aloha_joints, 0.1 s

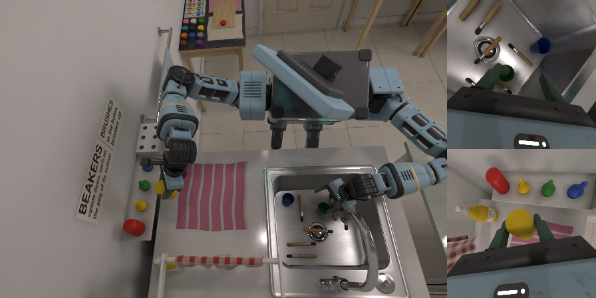R joints 11 128 32 90 94 -91 84, 512 -527 1189, 27 -47 -84, -91 -41 -6, 50. L joints 124 40 -97 118 95 -59 20, 445 58 910, 3 -43 -90, -84 -50 21, 80. Torso joints 377. Base. Camera 743 -216 1975, -44 -14 -89, -9 99 -11
[2.161, 0.692, -1.697, 2.056, 1.657, -1.030, 0.352, 0.73, 0.190, 2.233, 0.558, 1.569, 1.635, -1.580, 1.459, 0.46, 0.377, 0.000, 0.000, 0.000]

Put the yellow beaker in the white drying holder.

[2.158, 0.657, -1.754, 2.055, 1.553, -1.083, 0.324, 0.73, 0.206, 2.220, 0.498, 1.570, 1.485, -1.534, 1.402, 0.43, 0.376, 0.000, 0.000, 0.000]
